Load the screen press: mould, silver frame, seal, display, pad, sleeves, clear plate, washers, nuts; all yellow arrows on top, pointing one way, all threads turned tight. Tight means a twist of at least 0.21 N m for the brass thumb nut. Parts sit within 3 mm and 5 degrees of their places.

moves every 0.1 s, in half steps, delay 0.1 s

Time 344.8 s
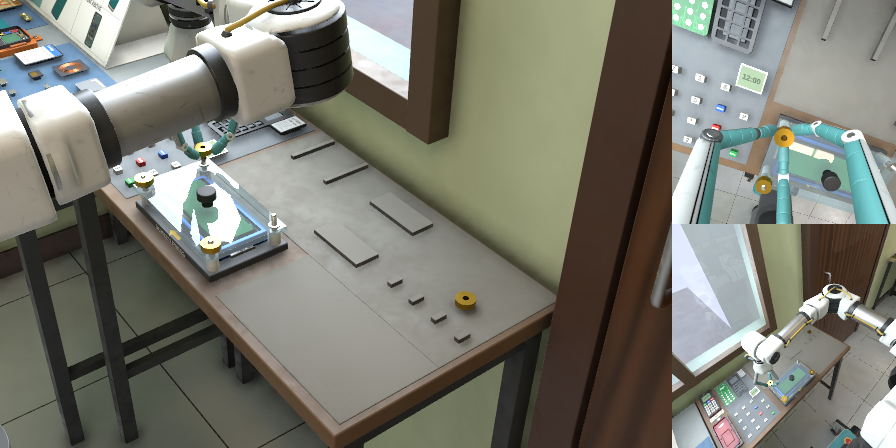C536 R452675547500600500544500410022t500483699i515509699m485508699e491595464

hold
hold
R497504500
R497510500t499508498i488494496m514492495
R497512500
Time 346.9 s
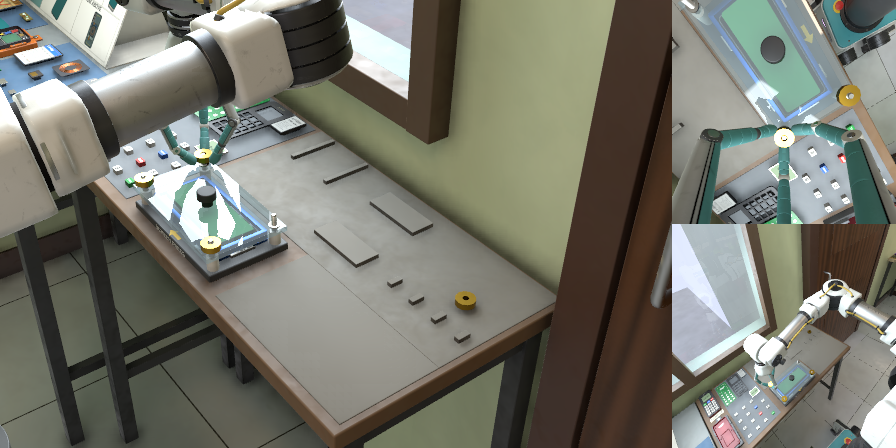C536 R452677547501600501424500565022t500483699i515509699m485509699e490588464

R496500501501660501500
R496500501500660500500
R496500501500662500500e492480506
R496500501500662500500
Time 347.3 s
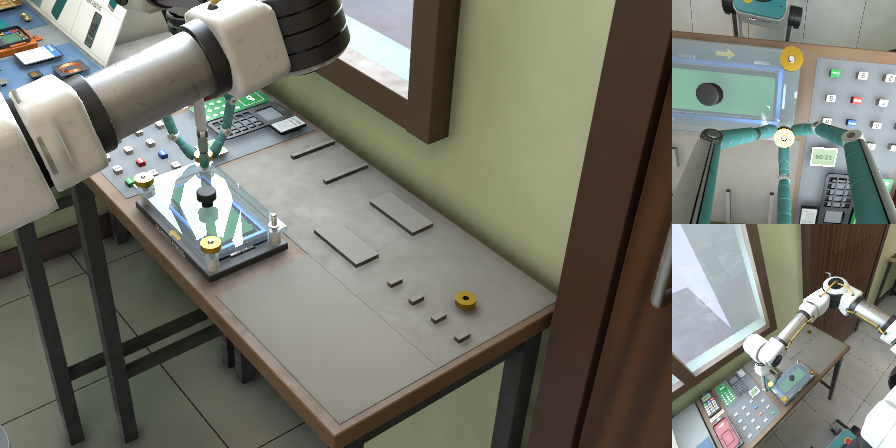C536 R452677547501600500502500600022t500483699i515509699m485509699e489585465

R496500501500662500500e490474504
R496500501501662501500
R497500503501662501500
R497500503500662500500e489472503
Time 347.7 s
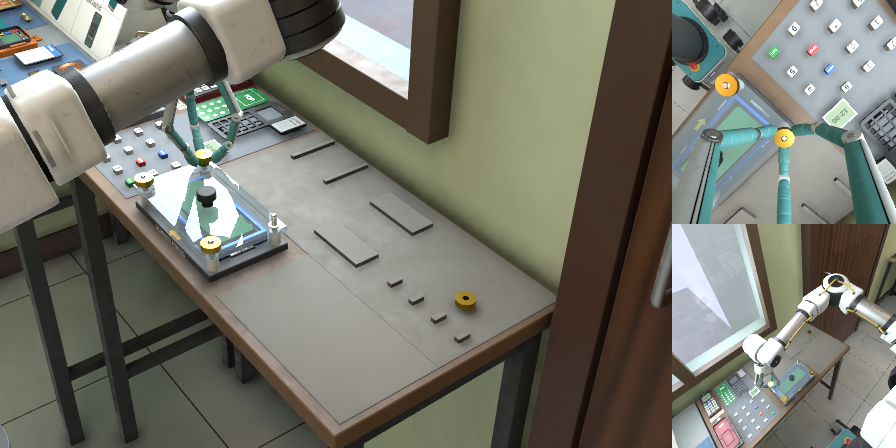C536 R452678547500600500579500561022t500483699i515509699m485509699e487581466

R497500503500662500500
R497498503500662500500
R499500501501646499500t500505499i492497498m509493497e487474504
R499500501500562500500t500502499i497499499m503498499
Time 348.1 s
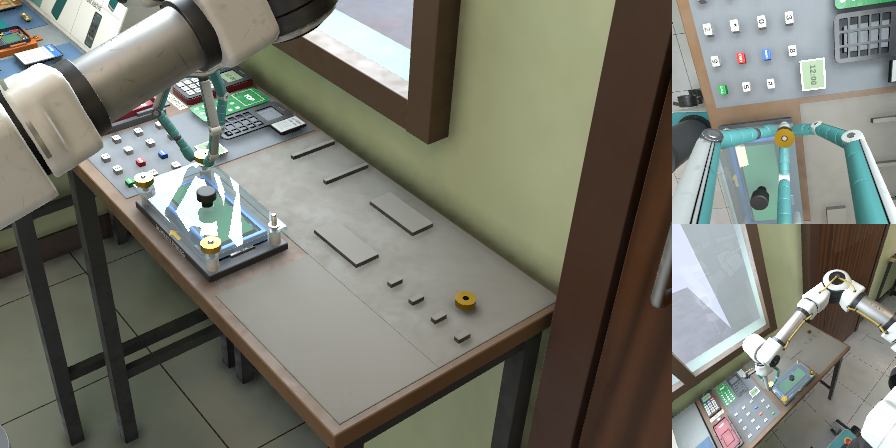C536 R451678547500600500597500477022t500483699i515509699m485509699e485576466

R499500501500466500500t500499500i501500500m499500500e506510497
R499500501500392500500t500499500i501501500m499501500
R499498501500356500500t500498500i502500500m499501500e513528496
R497498500500344500500t500498500i502501500m499502500
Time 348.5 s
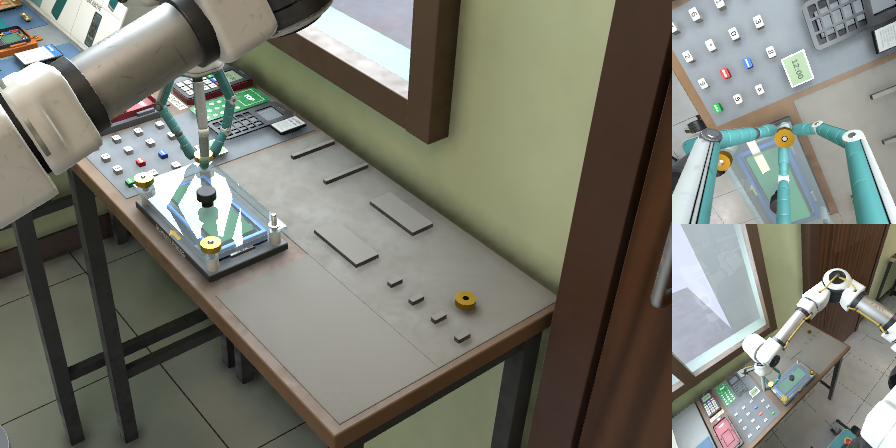C536 R451678547500600500600500490026t500482699i516510699m482510699e486578466

R497496500500340500500t500497500i503501500m498502500
R499498499500338500500i501501500e513532496
R499496499500338500500t500497500i501501500
R499496499501338499500i501501500e510524496
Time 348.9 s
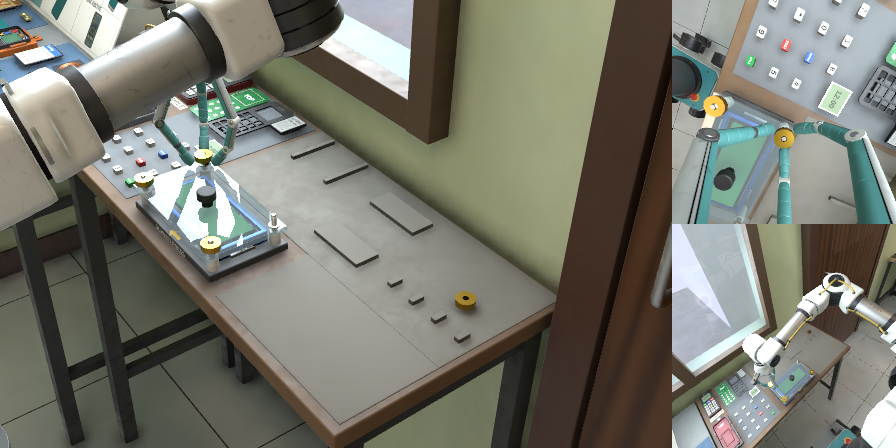C536 R452678547500600500571500571031t500479699i519511699m480512699e488583465

R497498500500338500500
R497498500500336500500i501500500m499500500e507524499
R497498500499336499500
R497498500500338500500
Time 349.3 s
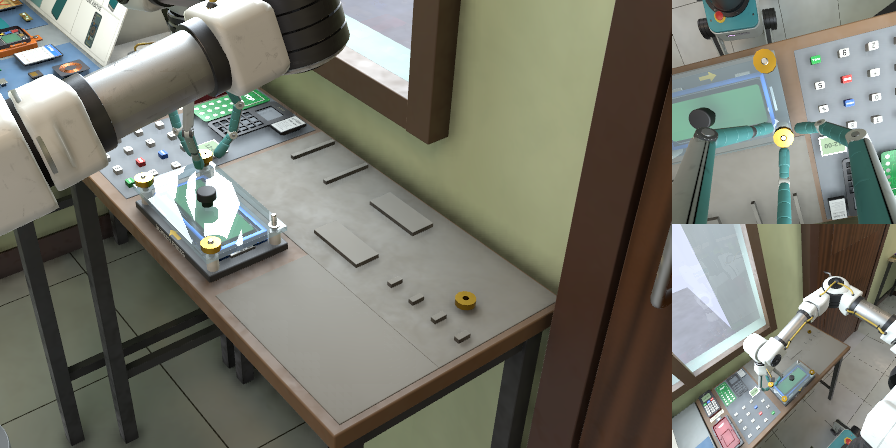C536 R452677547500600500489500599034t500477699i520512699m480512699e489587465

R496498501500338500500e506520497
R499498501500338500500
R499498501500338500500
R497500500499338499500e503518500
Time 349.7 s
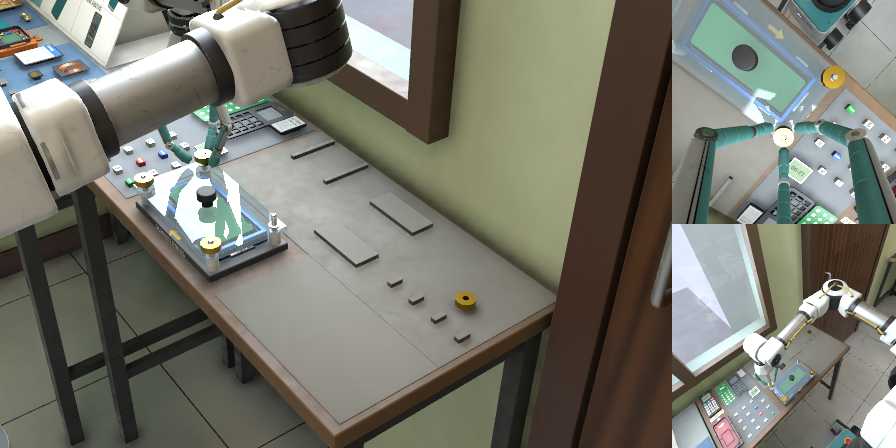C536 R452677547500600500416500554034t500477699i520512699m479512699e490590464

R497500500500338497500
R497498500501336499500
R497498500500336500500e503516500
R497498500500336500500
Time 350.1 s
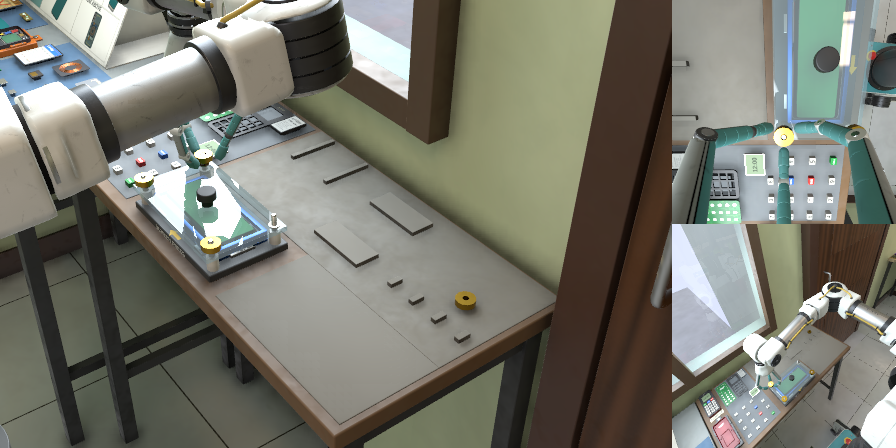C536 R451677547500600500405500467034t500477699i520512699m479512699e491593464

R499498501499338499500e500510503
R497498500499338499500
R497498500500338500500t500502500i499499500m502499500e503510497
R497500500500338500500t500504500i497498500m504498500
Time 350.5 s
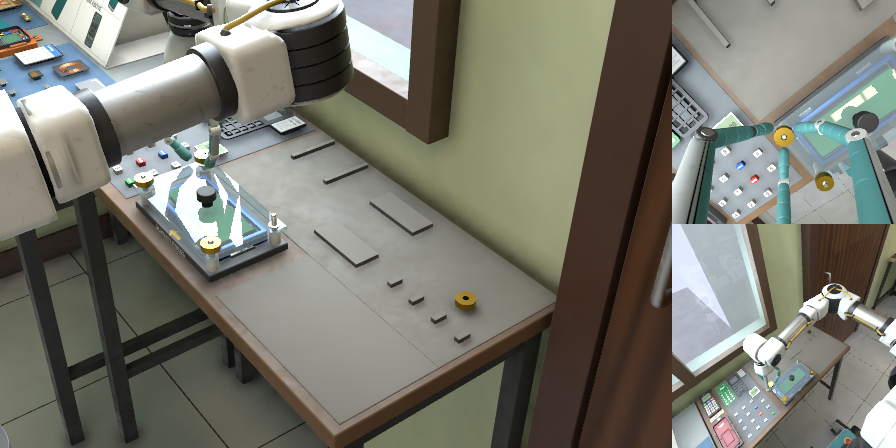C536 R452677547500600500467500406034t500477699i520511699m479512699e491595464

R497498500500346500500m504498500
R497498500500386500500t500504500i497498500m504498500
R499498501t500504500i496498500m504497500
Rt500499500m504497500
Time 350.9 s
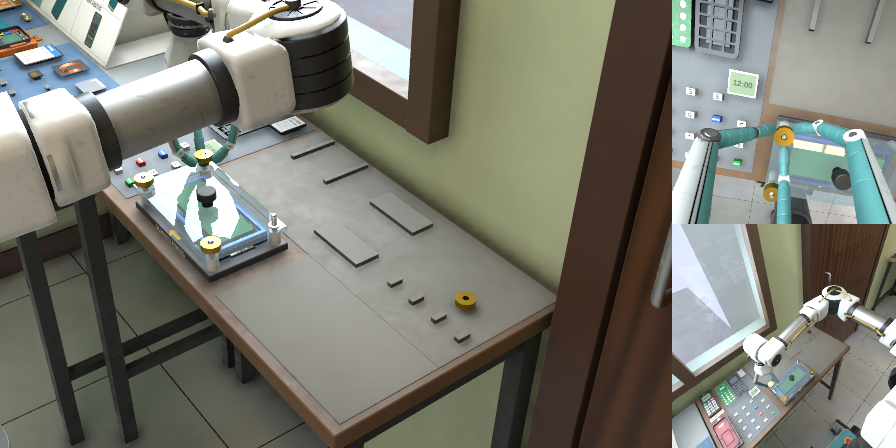C536 R452677547500600500541500409025t500481699i517510699m484509699e491597464

Rt500501500i499500500m502499500
Rt500505498i495496498m507497497
Rt500509497i490494496m511494495
R497498500500508500500t500507498i492495497m509496496
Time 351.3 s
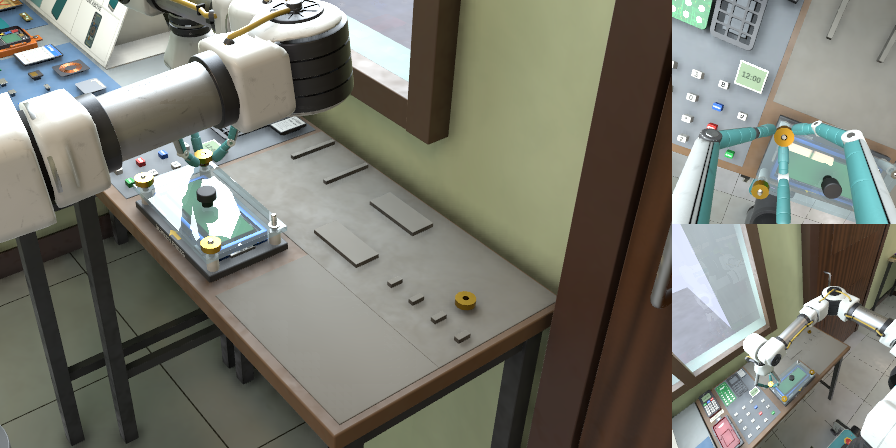C536 R452677547500600500547500412023t500482699i516509699m485508699e491597464

R497498500501548499500e499492501
R497498500501596499500m508496498
R497498500500634500500i492497498e497486503
R497498500500654500500i491498498m507493498
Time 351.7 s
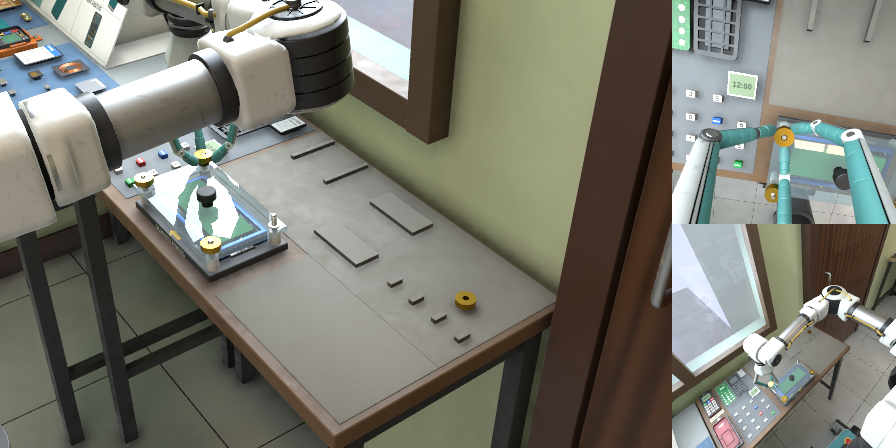C536 R452677547500600500509500400022t500482699i516508699m486509699e491595464

R497498500500660500500
R497498500500662500500i490499497e497492503
R497498500500662500500
R496498501500662500500e497484500
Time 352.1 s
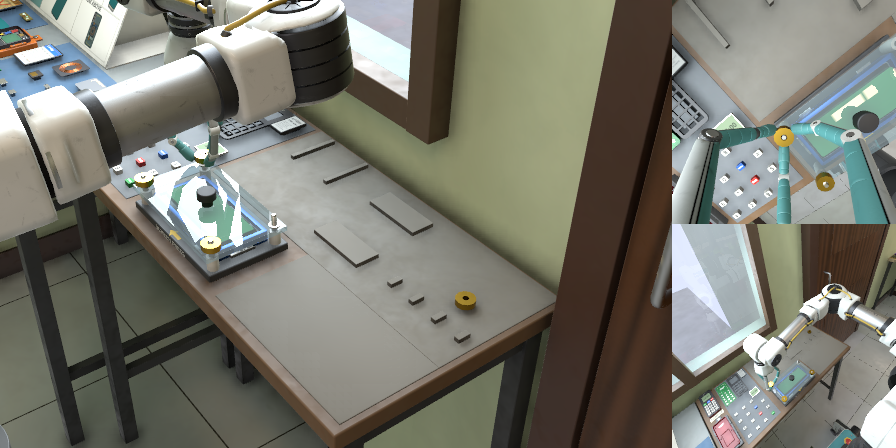C536 R452677547500600500429500430022t500482699i515508699m485509700e491594464

R496498501500662500500
R496498501500662500500
R497500503500662500500i491500498e497484500
R499498501500662500500
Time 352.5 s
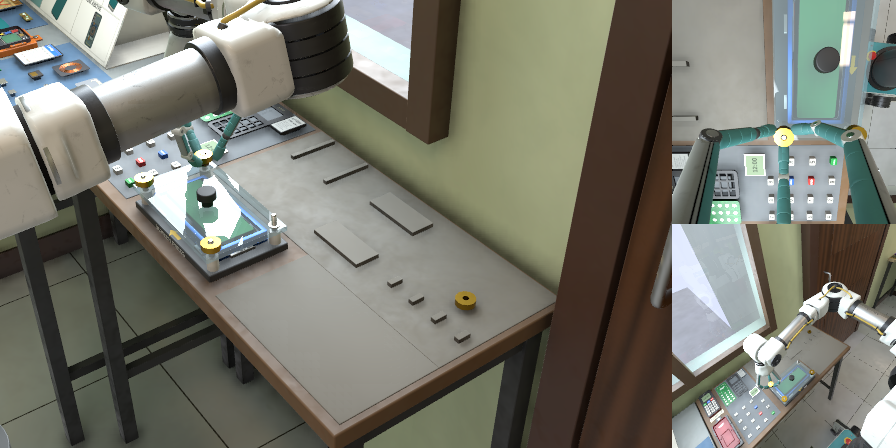C536 R452677547500600500401500512022t500482699i515508699m485508700e490591465

R499498501500664500500t500507498i489499497m509493496
R499498501500664500500t500508498i488498497m511492496e496482501
R497498500500664500500t500509497i487497496
R497498500500662500500
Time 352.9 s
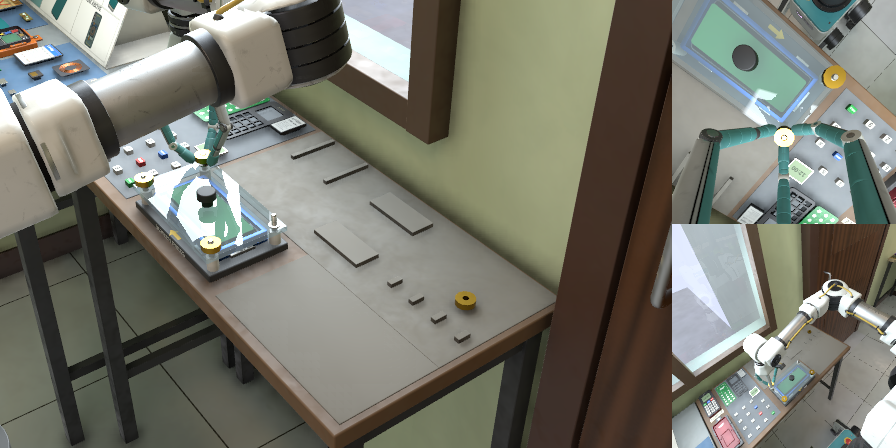C536 R452677547500600500447500585022t500482699i515509699m485508699e490588465

R499498501501662499500e496478499
R499498501501662499500t500508498
R499498501500662500500e493476501
R499498501500662500500
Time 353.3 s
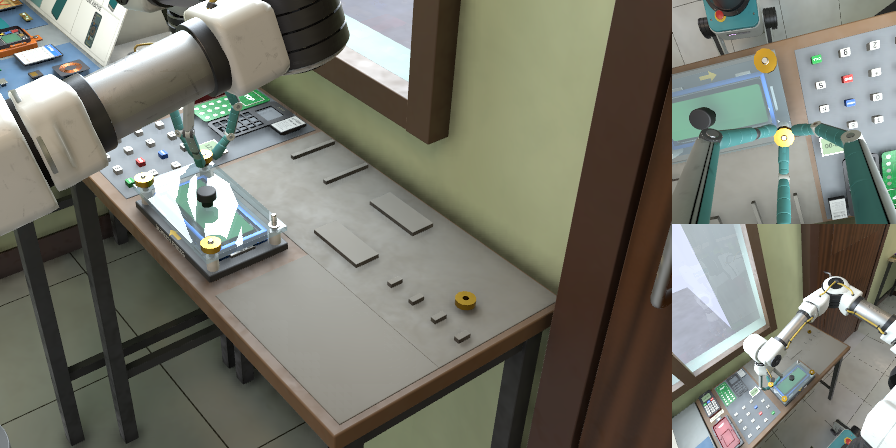C536 R452678547500600500533500594022t500482699i515509699m485508700e489585465

R499498501500662500500e492476503
R497498500500664500500
R497498500501664499500e489470503
R497498500501662499500
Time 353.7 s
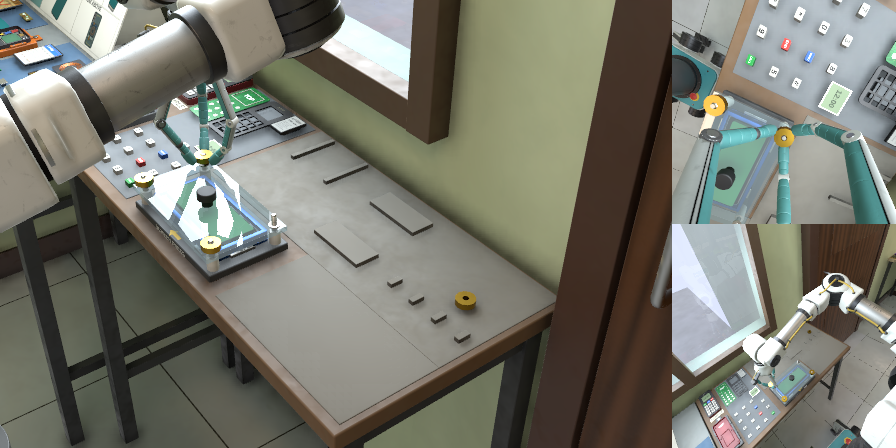C536 R452678547500600500594500533022t500483699i515509699m485508700e487581466

R497498500501662499500e487466501
R497500500501646501500t500506498i491498497m509494496
R497498500500564500500t500502499i497499499m503498499
R497498500500468500500t500499500i501500500m499500500e506510497
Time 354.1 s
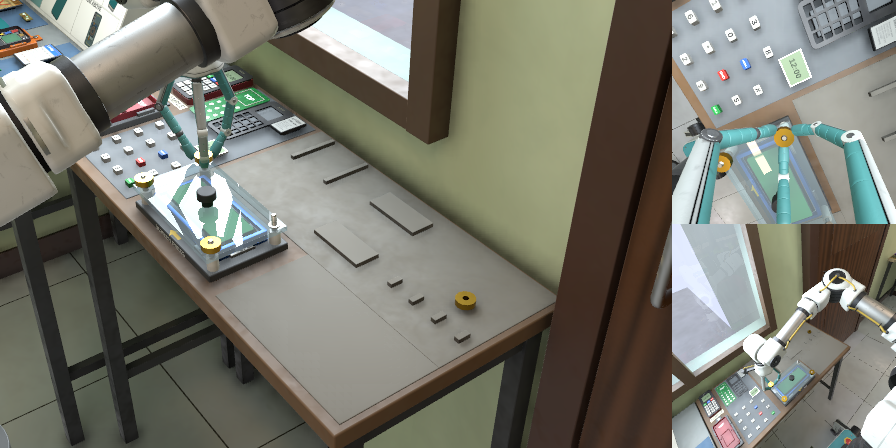C536 R452678547500600500591500459023t500482699i515509699m484509699e485576466

R497498500500392500500t500498500i501501500m499500500
R497498500500356500500t500498500i501501500m498501500e513528496
R499498501500344500500t500498500i502501500
R499498501499340499500t500497500i503501500m498502500
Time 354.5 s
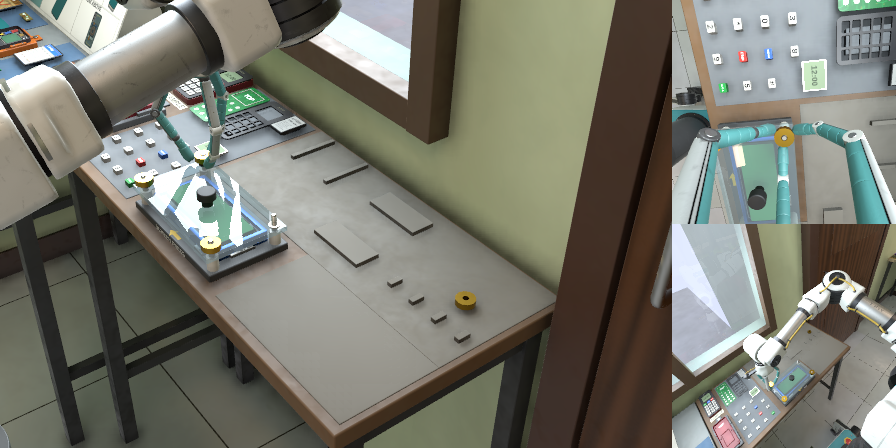C536 R452678547500600500597500523028t500480699i517511699m482509700e487580465

R497500500499338499500m497502500e511532497
R497500500500338500500i502501500
R497500500500338500500t500499501e508526497
R497498500500338500500t500499501i501500500m500501500
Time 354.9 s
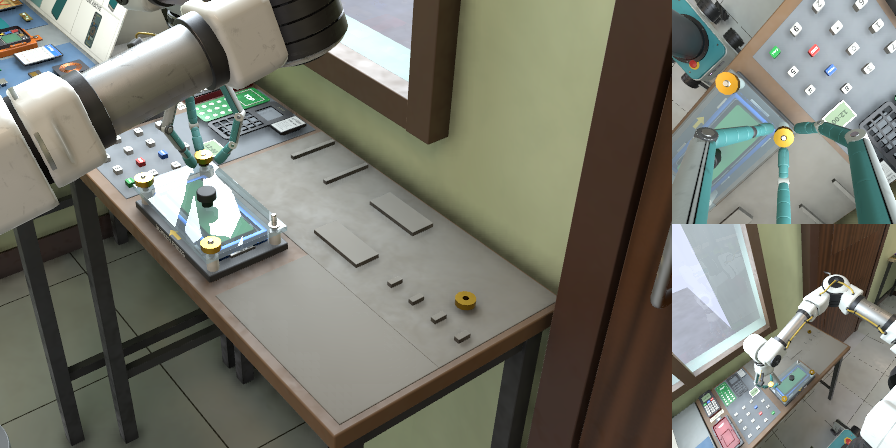C536 R452678547500600500543500590033t500477699i520512699m479511700e489585465

R499498501499336499500
R497498500499336499500t500499500e504522501
R499498501499336499500
R499498501500338500500e504518499
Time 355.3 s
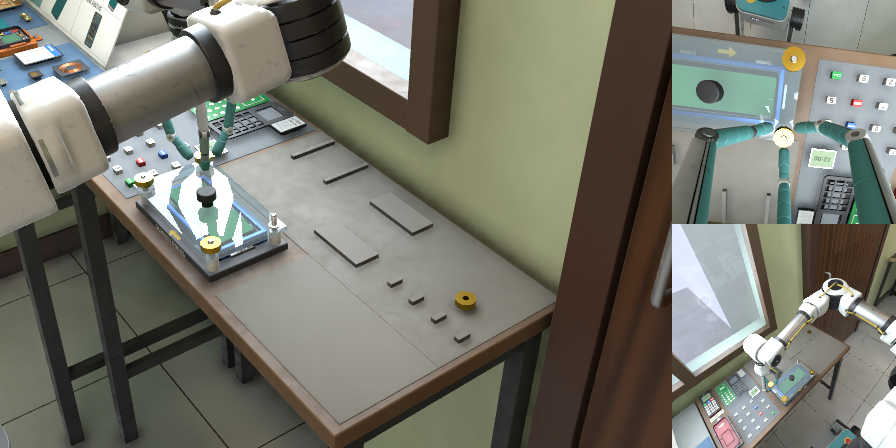C536 R452678547500600500456500590034t500476700i520512699m479512700e490588465

R497498500500338500500
R497500500500338500500
R497500500500338500500e504518499
R499498501499338499500
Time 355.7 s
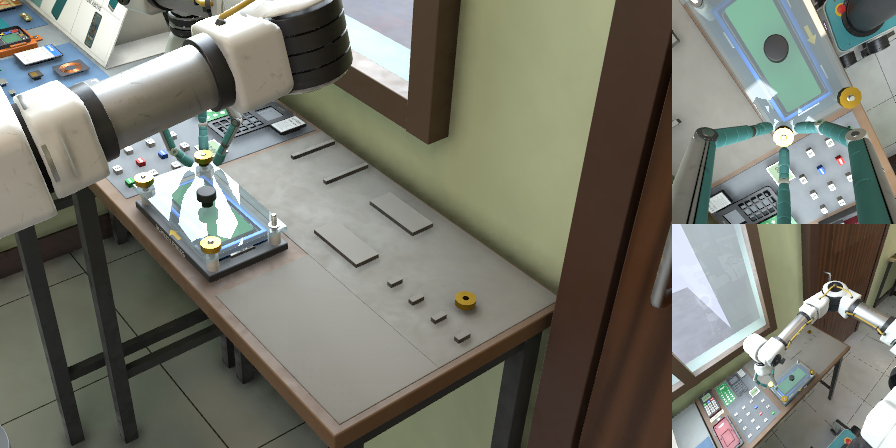C536 R452678547500600500402500522035t500476700i520512699m479512700e490592464

R497498500500338497500
R497498500500336500500e501514501
R497498500500336500500
R499498501500338500500
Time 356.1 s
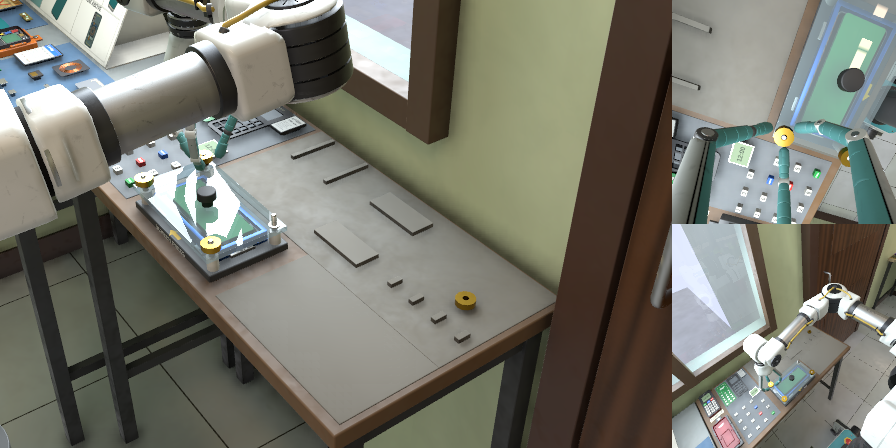C536 R452678547500600500422500437035t500476700i520512699m479512700e491594464

R497498500500338500500e503510497
R497498500500338500500t500503500i498499500m503498500
R497498500500338500500t500505500i496498500m505497500
R497500500501346499500t500505500e503510497
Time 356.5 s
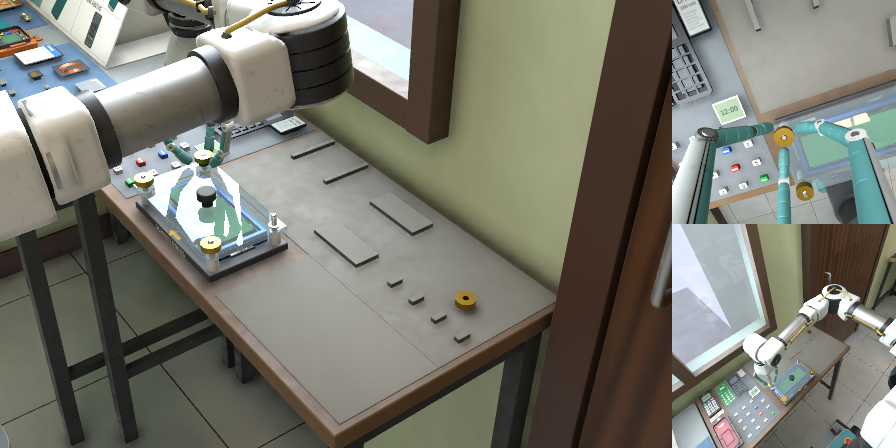C536 R452678547500600500500500400029t500479700i518511699m482511700e491596464

R499500501501386499500t500505500i496498500m505497500
Rt500505500i496498500m505497500
Rt500501500i496498501m501500500
R497498500t500503499i498498499m505498498
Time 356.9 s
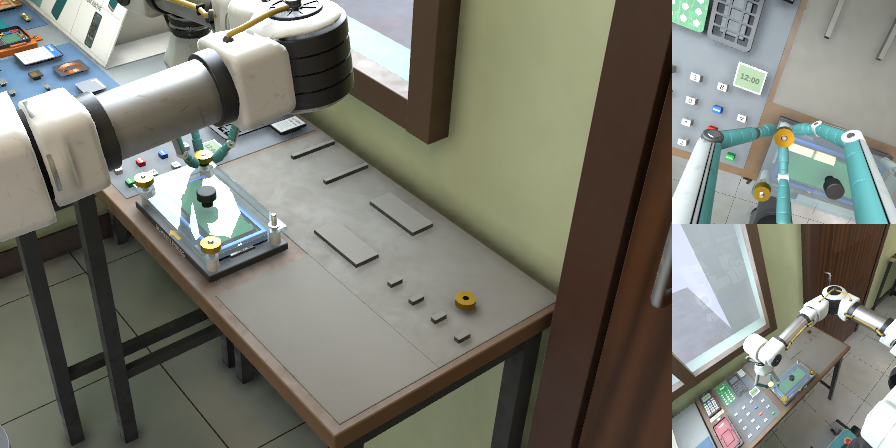C536 R452678547500600501547500412024t500482700i515510700m483508701e491596464

Rt500507497i493494497m511495496
Rt500510496i491493495m514494495
R497498500499508499500t500507498i492495497m511496497
R497498500500550500500i492495497
R497496500500598500500m510496497
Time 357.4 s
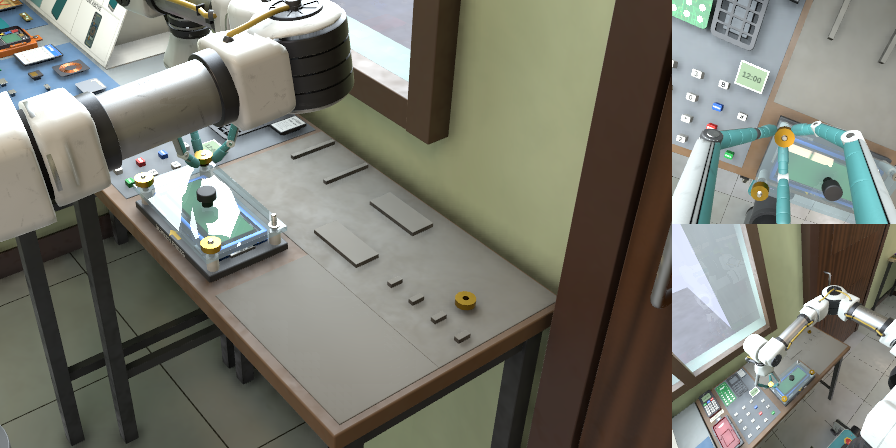C536 R452678547500600500546500411022t500483699i515509699m485508700e491596464

R497498500500634500500e499494501
R499498501500652500500
R497498500500658500500i490499497m508493497
R497498500500662500500e497490503
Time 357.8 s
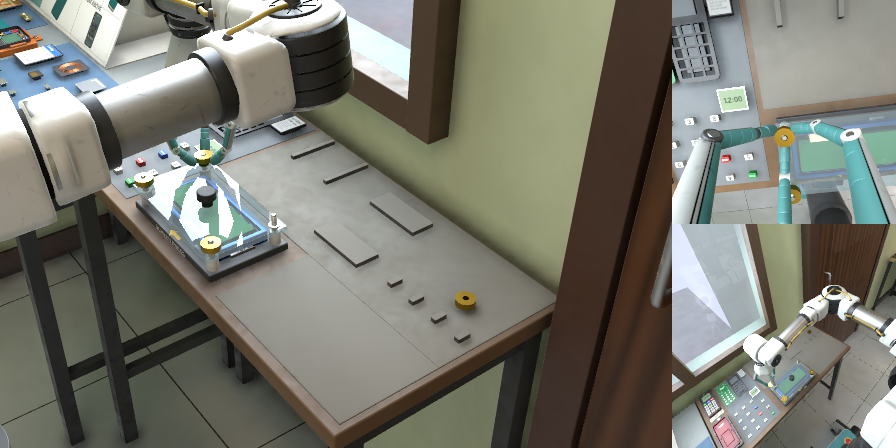C536 R452678547500600500477500403022t500483699i517507699m486510700e491595464

R497498500500662500500
R497498500500662500500e499484499
R497498500500662500500i489499497m508492497
R497498500500662500500e497484500
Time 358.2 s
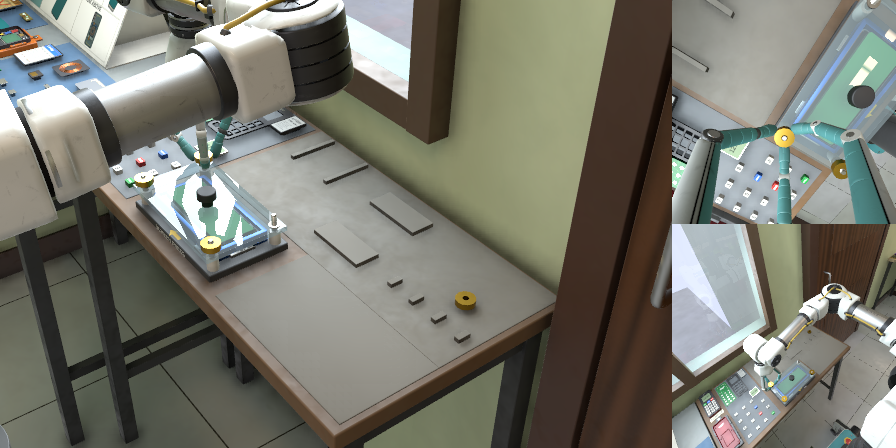C536 R452678547500600500410500457022t500483699i516508699m485509700e491593464

R496498501500664500500
R496498501500664500500e497484500
R496498501500664500500
R496498501500662500500t500508498i489499497m510492496e496482501
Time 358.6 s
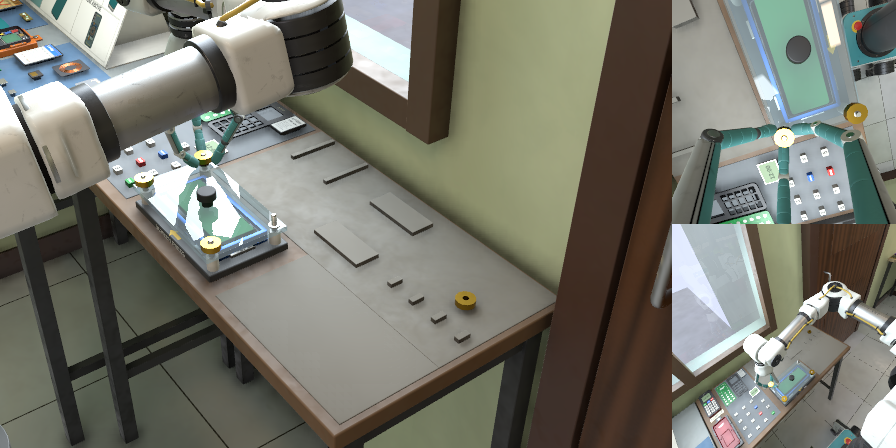C536 R452678547500600500410500544022t500483699i515508699m485508700e490590465

R497498503500662500500t500509497i487498496m511491495
R497498503500662500500t500510497i486497496m512490495
R497498503500662500500e494482503
R499498501501662499500m513491495
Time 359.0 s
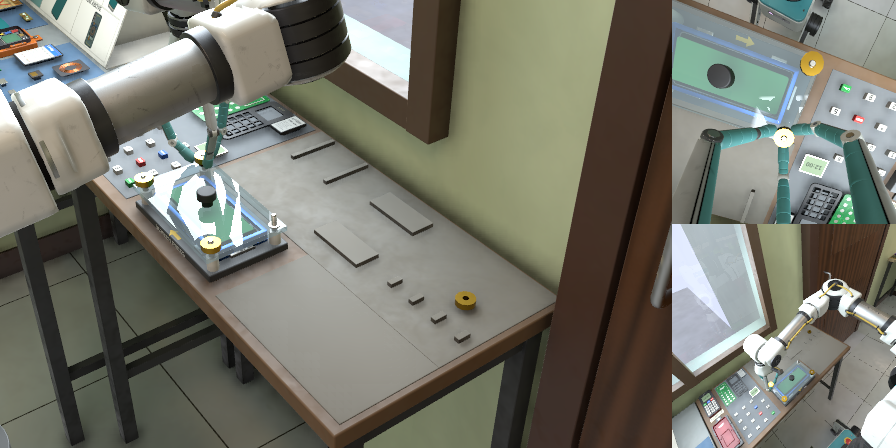C536 R452678547500600500477500597022t500483699i515508699m484508700e489588465

R499498501501664499500i487498496e494476500
R499498501501664499500
R499498501500664500500e493476501
R499498501500662500500t500508498i489498497m511492496
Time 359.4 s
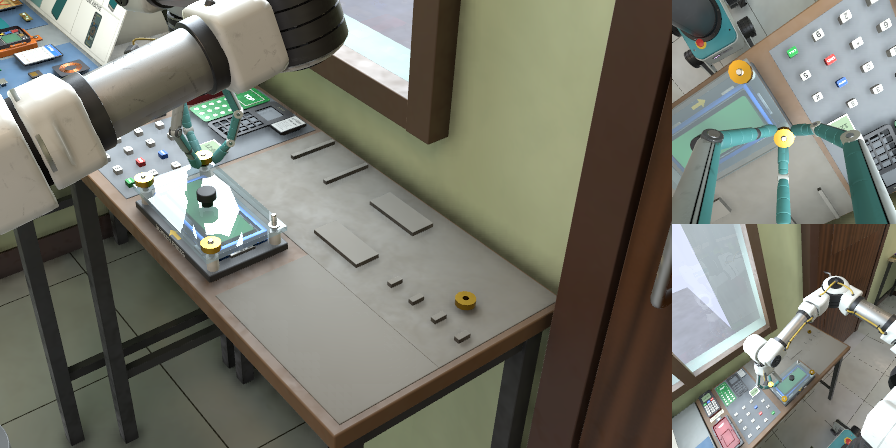C536 R452678547500600500562500578022t500483699i515509699m484508700e488584466

R499498501501662501500t500507498i490499497m510493496e490470501
R500498500501662499500i491499497m509494496
R499498499501662499500m510493496
R499498499500646500500t500505498i493499498m508495497
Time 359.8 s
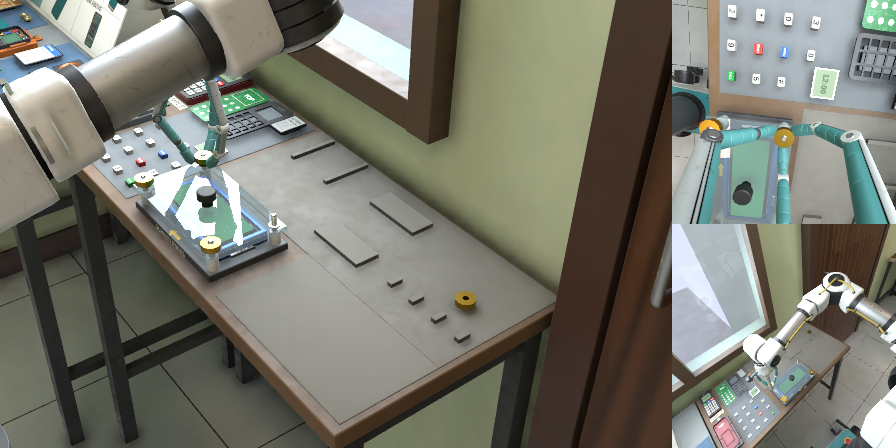C536 R452678547500600500600500501022t500483699i514509699m484508700e486579466

R499498499500564500500t500502500i497500500m502498500e497492500
R497498500500468500500t500499500i500501500m499500500
R497498500500392500500t500499500i501501500m498500500e507518499
R497498500500356500500t500498500m498501500
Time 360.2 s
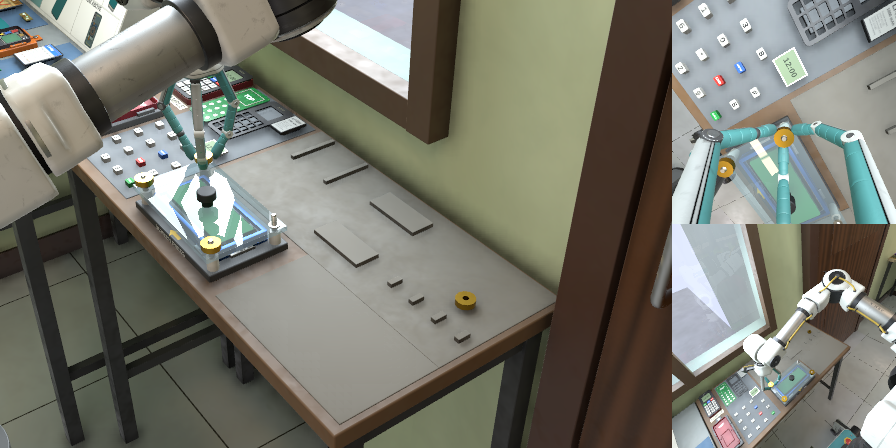C536 R452678547500600500596500473025t500481700i515510699m482508700e486579466

R497498500500344500500t500498500i502500500m498502500
R497498500500340500500t500496500i504502500m497503500
R497500500499338499500t500496500i504502500e508530500
R499498501500338500500i503501500m499502500
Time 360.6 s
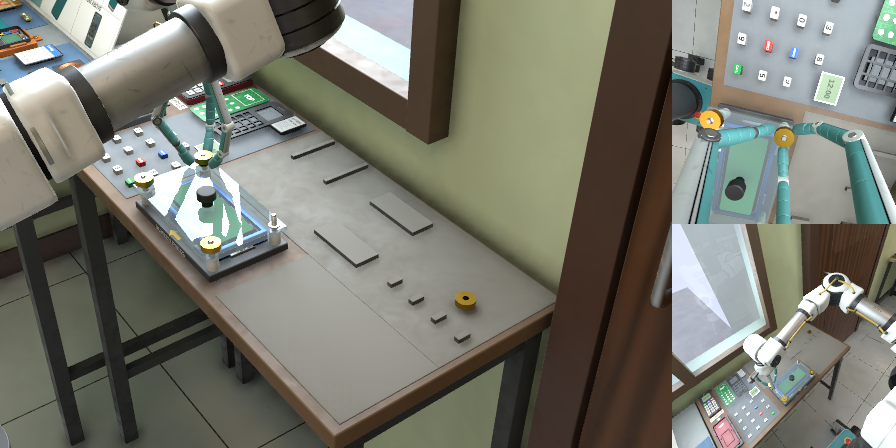C536 R452678547500600500584500554032t500478699i519511699m479511700e488584465

R497498500499338499500e506522500
R499498501500338500500
R497498500500338500500e506524500
R497500500500336500500
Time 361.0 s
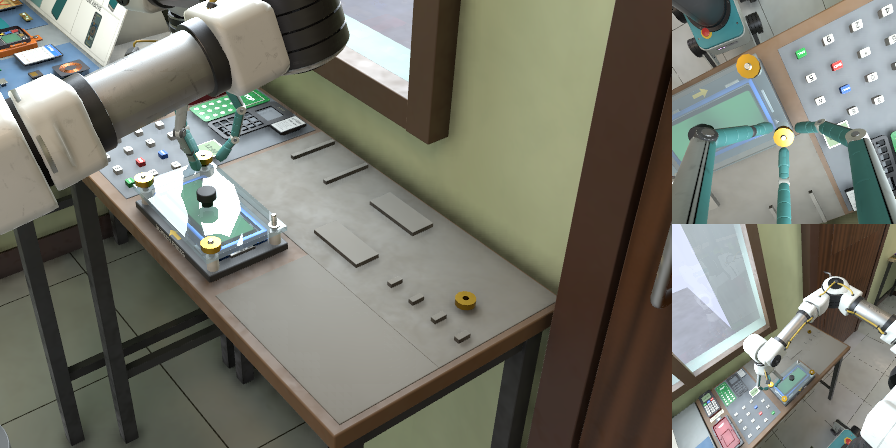C536 R452678547500600500510500599035t500476700i520512699m479512700e489587465

R497498500500336500500e506520497
R497498500499338499500
R497498500499338499500e503516500
R496500501500338500500
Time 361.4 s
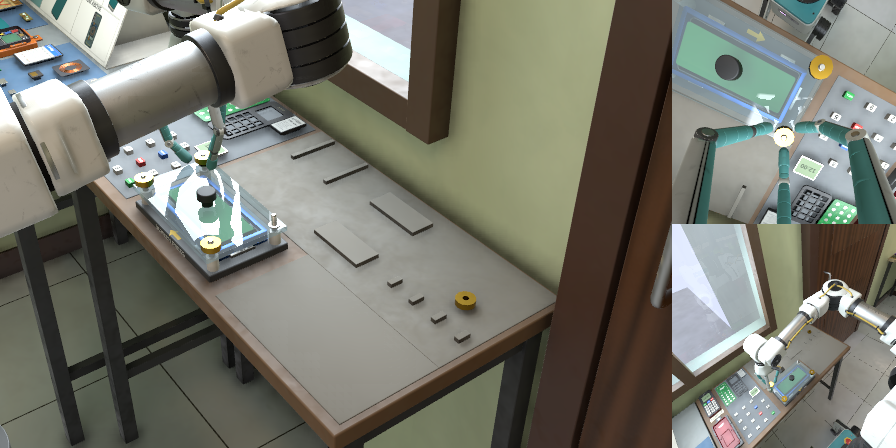C536 R452678547500600500429500570035t500476700i520512699m479512700e490590465

R499498501500338500500e503516500
R499498501500338500500
R499498501501338499500e501514501
R497500500501336499500
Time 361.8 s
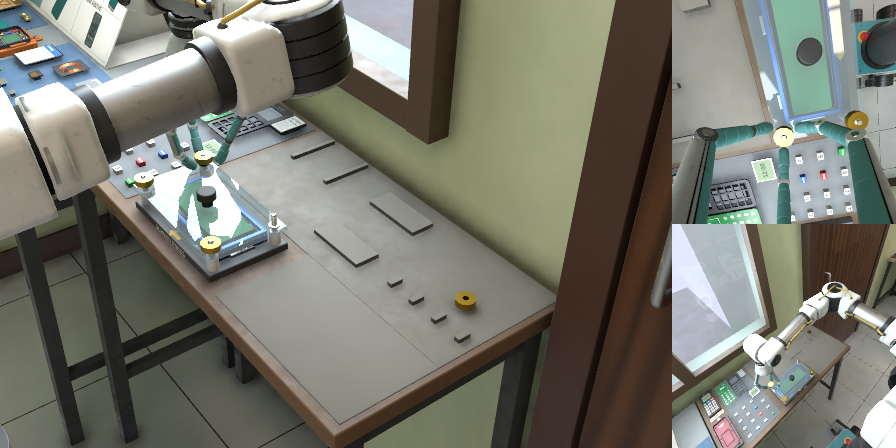C536 R452678547500600500401500488035t500476700i520512699m479512700e491593464

R497498500500336500500
R497498500499338499500e503512497
R497498500499338499500
R497498500500338500500t500503500i498499500m504498499e501506499
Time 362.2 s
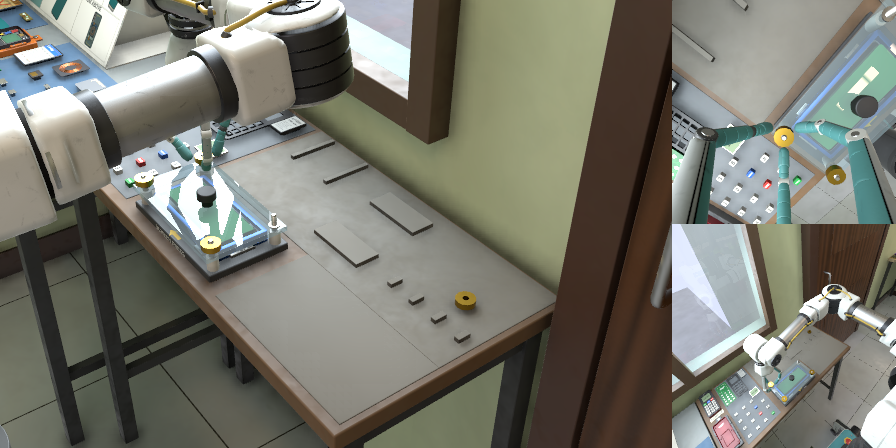C536 R452678547500600500447500415035t500476700i520512699m479512700e491595464

R497498500500338500500t500505500i496498500m505497499
R499498501500346500500t500505500m505497500
R497498500500386500500t500505500i496498500m504498500
Rt500505500i496497500m504498500
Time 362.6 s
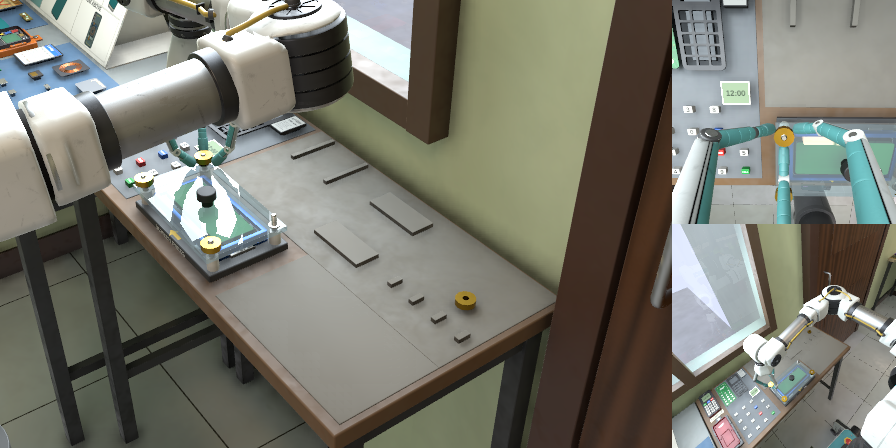C536 R452678547500600500531500405026t500481700i517510699m484509700e491597464

R497498500500472500500t500501500i496497500m501500500
Rt500503499i497498499m504498499
Rt500508497i492495496m510496496
Rt500510497i490494496m512494496
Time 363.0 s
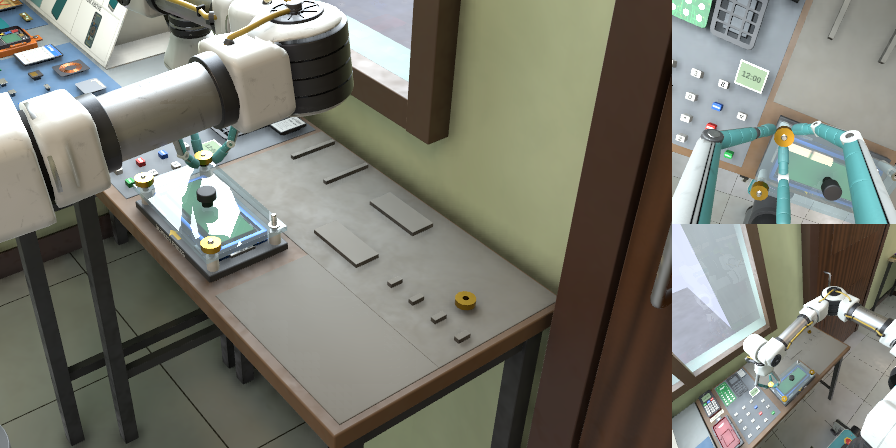C536 R452678547500600500549500413024t500482700i515509700m484508700e491597464

R497498500500508500500t500508498i492495497m510496497
R499498501501550499500t500507498e500494500
R499498501501598499500i492494497
R499498501500636500500i491495497m509495497e499488501
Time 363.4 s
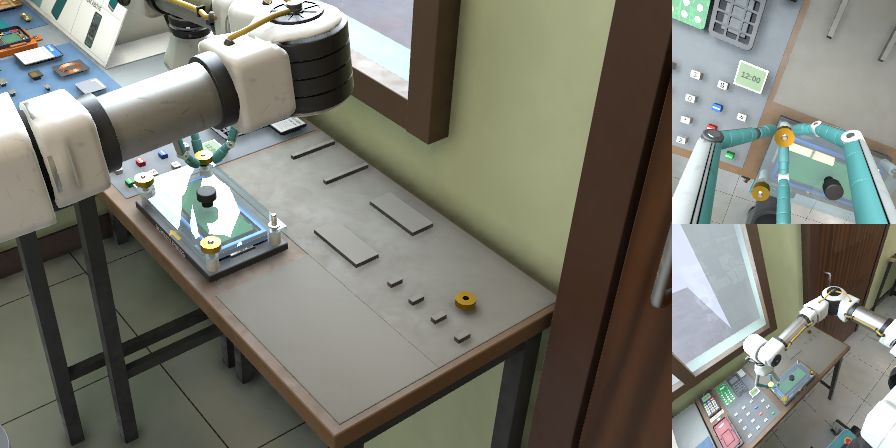C536 R452678547500600500537500407022t500483699i516509699m485509699e491597464

R497498500500654500500
R497498500500660500500
R497498500500662500500i491497497m508493497e499488499
R497498500500662500500
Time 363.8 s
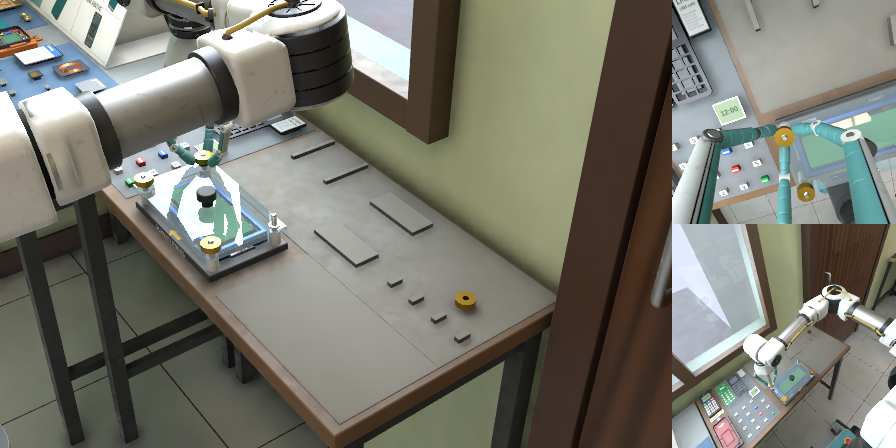C536 R452678547500600500456500410022t500483699i516508699m485509699e491595464

R497498500500662500500
R497498500500662500500e496488504
R497498500500664500500
R497498500500664500500e497482500
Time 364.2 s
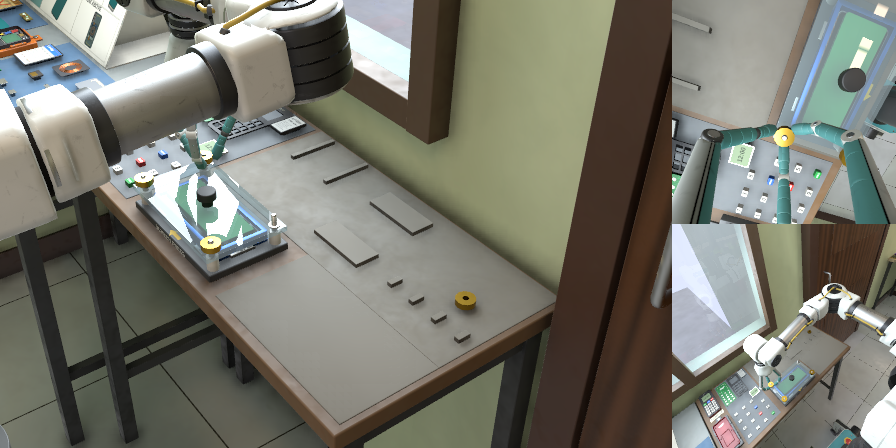C536 R452678547500600500403500477022t500482699i516509699m485509699e491593464

R497500500500664500500
R497498500500662500500
R496498501500662500500e497486500
R496498501500662500500
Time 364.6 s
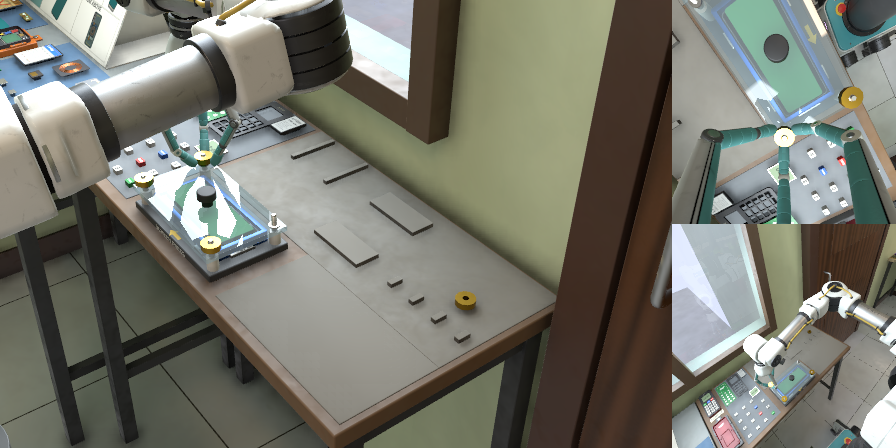C536 R452678547500600500422500562022t500482699i516509699m485509699e490590465

R496498501500664500500e494480503
R496500501501664501500i490498497m507494497
R496498501500664500500
R496498501501662499500t500509497i489497497m510493496e494478500
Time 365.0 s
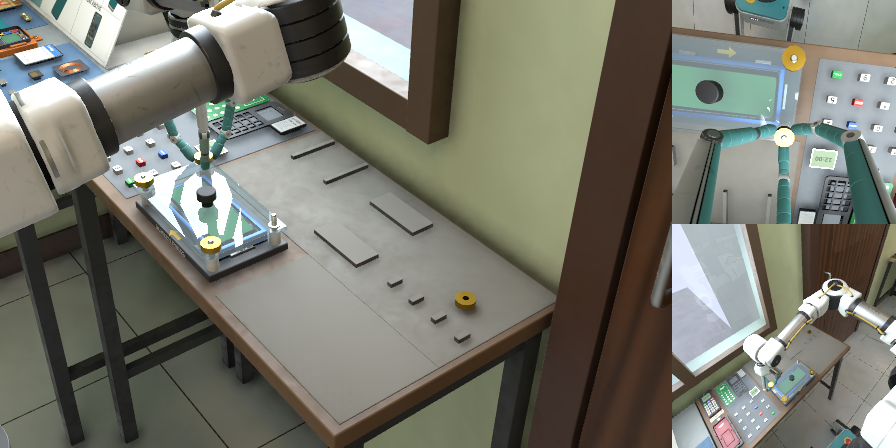C536 R452678547500600500500500600022t500482699i515509699m484508699e489587465

R497498503500662500500i490495497m511493496
R499498501501662499500t500510497i490494497m512494496e493476501
R499498501500664500500i489493497m513494496
R499498501501664499500i489493496e492470500
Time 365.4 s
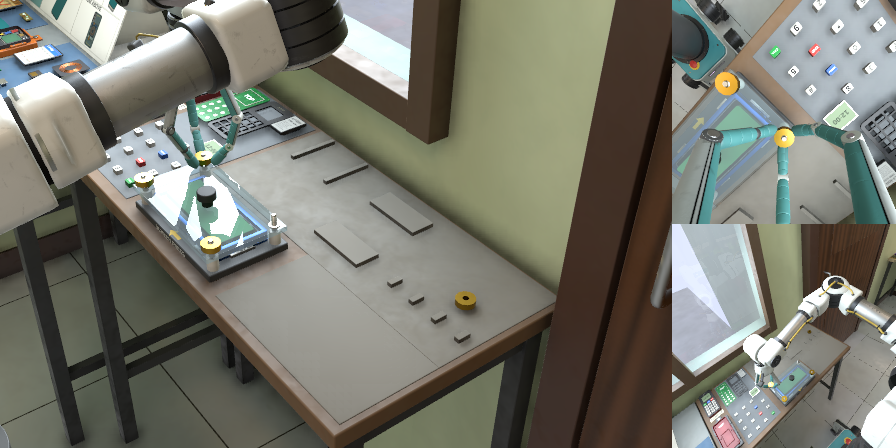C536 R452678547500600500578500563022t500483699i515509699m484508699e488583466

R499498501500664500500
R499498501500664500500i489494496
R499498501500646500500t500507498i491496497m509494497e490474501
R499498501501564499500t500502499i497499499m503498499
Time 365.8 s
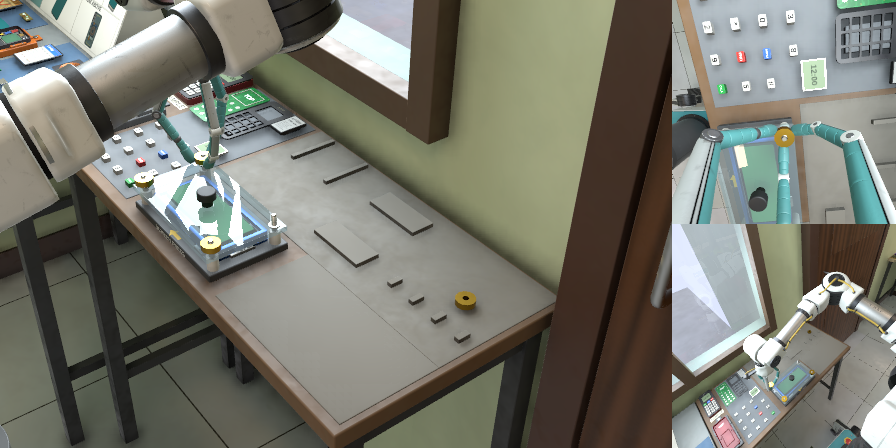C536 R452678547500600500598500478022t500483699i515509699m485508699e486579466

R497498500501468499500t500499500i501500500m499500500
R497498500500392500500t500499500i501501500m499501500e511522494
R497496500500356500500t500498500i502500500m499501500
R499492501500342500500t500497500i502501500m499502500e511524494
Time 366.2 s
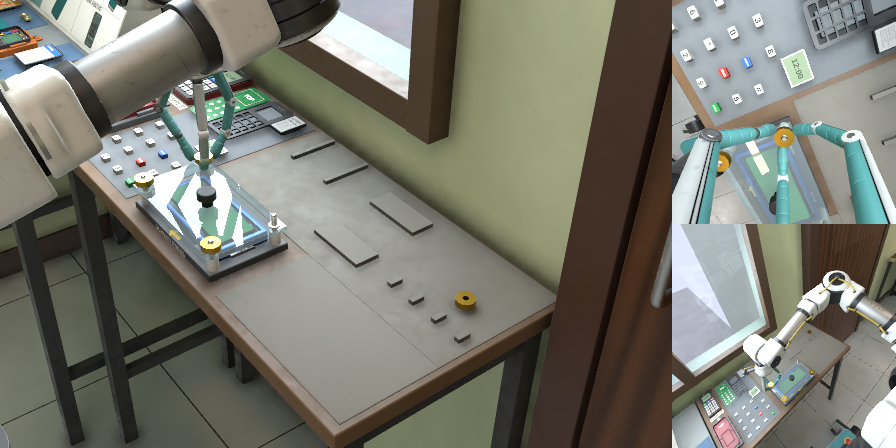C536 R452678547500600500600500491026t500481699i516510700m482509700e487581466

R497492500500340500500t500496500i504501500m497502500e510524496
R497490500499338499500i503502500e508524497
R497492500499338499500t500498500m498502500e508526497
R497492500499338499500e508526497
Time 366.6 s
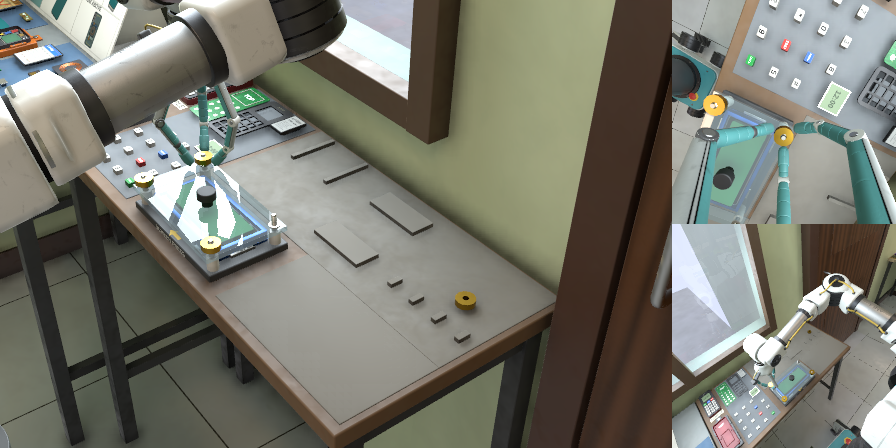C536 R452677547500600500570500571033t500477699i520512700m479511700e488584465

R497492500500338500500i501500500e507524499
R497494500500338500500e506522500
R497496500500336500500
R497498500499336499500
